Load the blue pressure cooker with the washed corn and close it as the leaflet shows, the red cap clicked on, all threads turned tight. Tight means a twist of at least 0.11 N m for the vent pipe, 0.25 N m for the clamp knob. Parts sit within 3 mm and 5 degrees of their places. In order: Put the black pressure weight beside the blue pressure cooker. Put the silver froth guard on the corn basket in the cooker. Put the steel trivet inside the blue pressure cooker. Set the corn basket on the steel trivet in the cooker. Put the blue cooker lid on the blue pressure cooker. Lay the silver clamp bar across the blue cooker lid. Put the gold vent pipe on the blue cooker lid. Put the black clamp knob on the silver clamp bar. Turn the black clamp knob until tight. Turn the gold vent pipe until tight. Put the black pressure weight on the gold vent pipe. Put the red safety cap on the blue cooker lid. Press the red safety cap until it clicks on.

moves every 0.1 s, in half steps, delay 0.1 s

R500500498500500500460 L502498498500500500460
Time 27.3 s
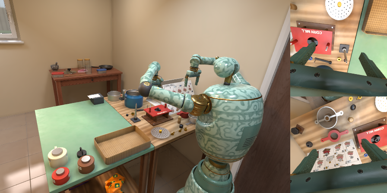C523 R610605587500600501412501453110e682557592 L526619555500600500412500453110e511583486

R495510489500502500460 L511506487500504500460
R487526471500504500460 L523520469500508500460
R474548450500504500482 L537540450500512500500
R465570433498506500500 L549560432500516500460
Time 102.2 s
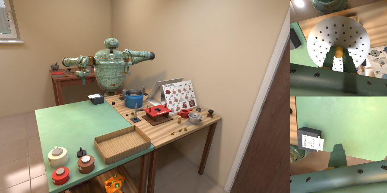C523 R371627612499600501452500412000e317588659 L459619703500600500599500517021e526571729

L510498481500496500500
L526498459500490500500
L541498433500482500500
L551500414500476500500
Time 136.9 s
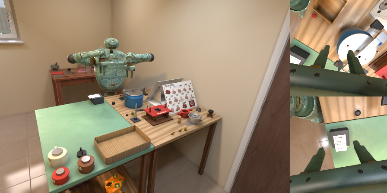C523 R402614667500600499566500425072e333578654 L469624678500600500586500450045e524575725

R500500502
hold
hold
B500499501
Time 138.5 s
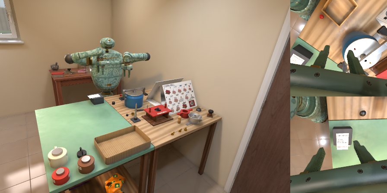C523 R396614669500600500573500431072e328578651 L461624684500600500590500456045e513575734

B489477518
B488475520
B488473522
B487471523
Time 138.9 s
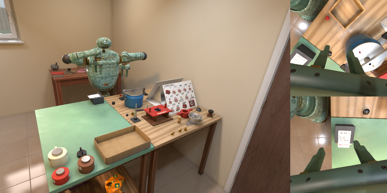C523 R390614669500600500576500435072e324578647 L455624687500600500592500461045e503575742

B486470523
B485468524
B485467526
B484466527
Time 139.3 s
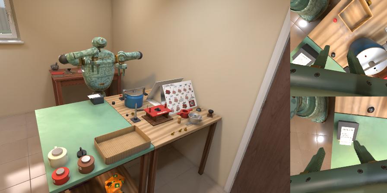C523 R382614670500600500581500442072e318578643 L445624693500600500595500469045e490575750

B484464528
B483462529
B483462530
B482461531
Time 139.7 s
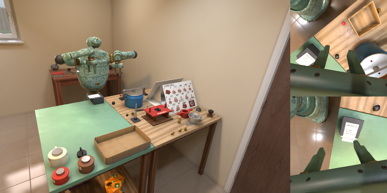C523 R373614669500600500586500449072e312578637 L433624697500600500597500477045e474575758

B481459532
B481458533
B481457534
B480455534
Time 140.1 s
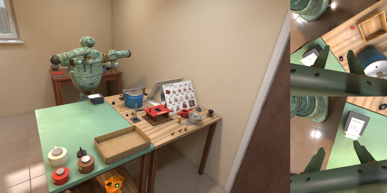C523 R363614667500600500591500458072e306578629 L420624702500600500599500487045e455575766

B480454535
B480454536
B479453537
B478452537
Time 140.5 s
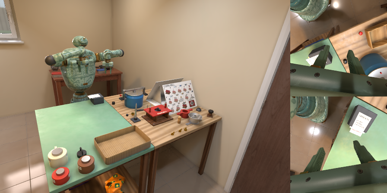C523 R352614664500600500595500468072e299578620 L405624705500600500600500498045e433575773

B478451538
B478451539
B478450539
L500500500 B478449539
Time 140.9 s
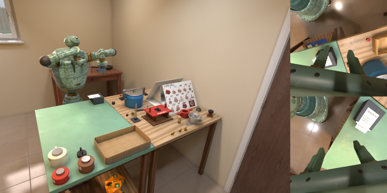C523 R342614661500600500598500478072e294578610 L391624706500600500600500508045e409575777

B478449540
B477449540
B477448540
B477448540
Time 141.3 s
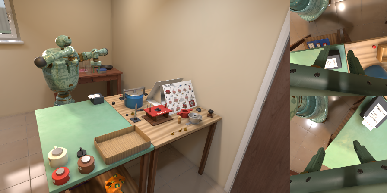C523 R330614654500600500600500492072e289578598 L372624706500600500598500522045e383575778

B477447541
B477447541
B477447541
B476447541
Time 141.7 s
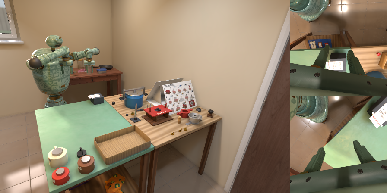C523 R320614646500600500600500504072e286578586 L355624703500600500594500534045e356575776

B476447541
B477447541
B477448541
B477448541
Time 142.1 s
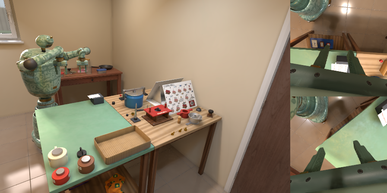C523 R310614637500600500599500517072e285578573 L337624698500600500589500546045e330575771

B477448541
B477448541
B477448540
B477448539
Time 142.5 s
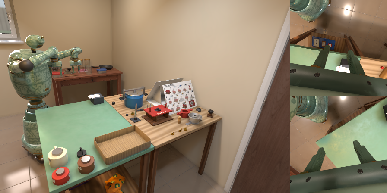C523 R302614627500600500596500529072e285578561 L321624691500600500582500557045e305575763

B478450539
B478451539
B478451539
B478451538
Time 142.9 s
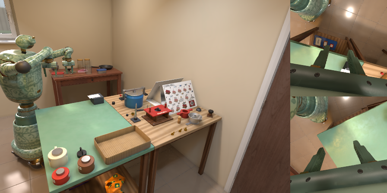C523 R295614617500600500591500541072e286578549 L307624683500600500575500566045e282575752

B479452537
B479453536
B479454536
B480455535
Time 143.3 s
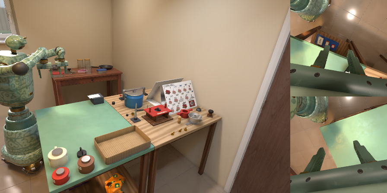C523 R290614606500600500586500551072e289578538 L294624673500600500567500574045e261575738

B481455535
B481456534
B481458533
B481460532
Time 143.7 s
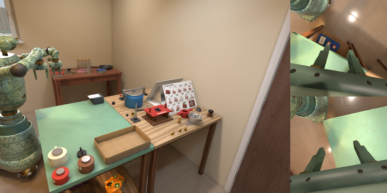C523 R287614596500600500580500560072e293578527 L284624663500600500559500581045e244575724

B482461531
B483461530
B483462529
B483464528
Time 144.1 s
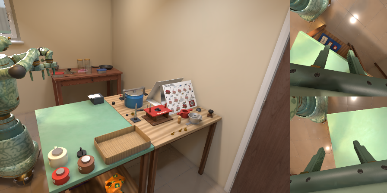C523 R285614587500600500574500567072e298578519 L275624653500600500551500586045e229575710

B484466527
B485467525
B486468524
B486470524
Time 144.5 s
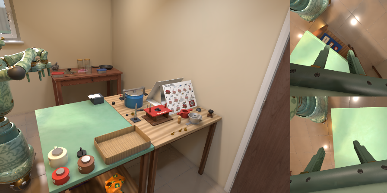C523 R283614578500600500568500573072e302578512 L269624644500600500543500590045e218575696

B487472523
B488473521
B488475520
B489476518
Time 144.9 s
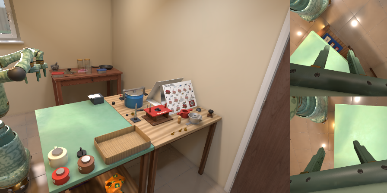C523 R283614572500600500563500577072e306578506 L264624636500600500537500593045e209575684

B490478517
B490480516
B491482515
B492483513
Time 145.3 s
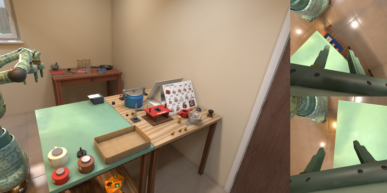C523 R283614566500600500559500581072e309578502 L260624629500600500532500595045e203575675

B493484512
B494486510
B495489509
B495491508
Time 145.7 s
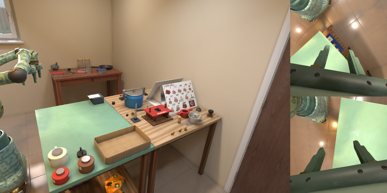C523 R283614563500600500557500582072e312578499 L259624625500600500529500596045e200575668

B496492507
B497494505
B498496503
B499497502
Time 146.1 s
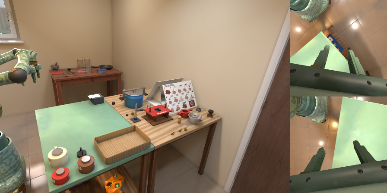C523 R283614561500600500555500584072e313578498 L257624622500600500527500596045e197575664

hold
B500497500
B500494499
B500490500
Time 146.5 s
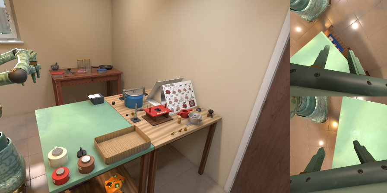C523 R284614560500600500555500584072e314578497 L258624622500600500527500596045e197575663

B500486500
B500481500
B500477500
B500474500
